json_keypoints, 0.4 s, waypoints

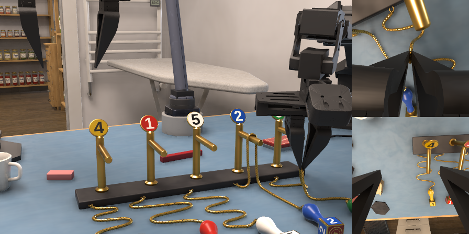R 345 -287 208, -5 -4 -100, -2 100 -4, 66. L 419 34 52, -12 4 -99, 43 90 -2, 3. Camera 885 -333 249, -92 33 -22, 34 94 0
{"right": {"points": [351.5, -282.6, 328.2, 346.0, -329.9, 210.0, 344.1, -244.0, 207.0]}, "left": {"points": [433.7, 29.6, 171.0, 423.9, 44.4, 51.8, 414.3, 24.1, 52.2]}}

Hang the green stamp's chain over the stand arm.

{"right": {"points": [351.4, -282.5, 328.3, 346.0, -330.0, 210.1, 344.2, -244.1, 207.0]}, "left": {"points": [418.4, 39.4, 233.3, 392.7, 47.4, 115.9, 392.8, 27.4, 116.3]}}
